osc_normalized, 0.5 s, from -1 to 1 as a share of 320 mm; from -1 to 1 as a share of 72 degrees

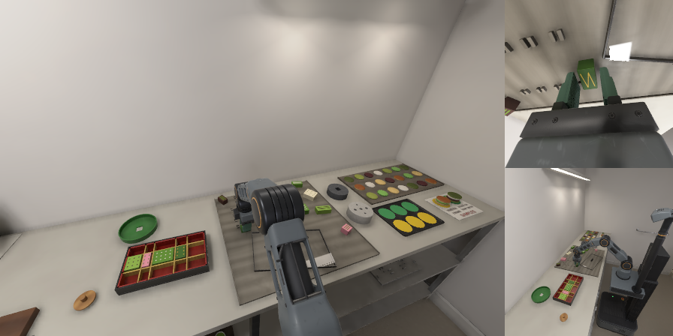R 597 -17 44, 0 0 -100, -100 1 0, 35. Base. Head -18 31. Camera 26 138 691, 81 -27 -51, -31 -95 0

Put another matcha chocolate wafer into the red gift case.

[0.002, 0.000, -0.001, 0.000, 0.000, 0.000, 0.38, 0.000, 0.000, 0.000, 0.000, 0.000]
